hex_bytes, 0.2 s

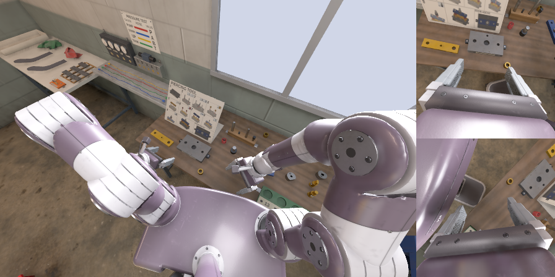R 110 601 191, -41 91 -1, -36 -15 92, 94. L -215 648 327, 39 73 56, 82 0 -57, 94. Base. Camera 886, 0 84 55, 100 0 0

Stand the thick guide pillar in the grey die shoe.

7226CB8159DA76A3B2000800800800800800800000800800800
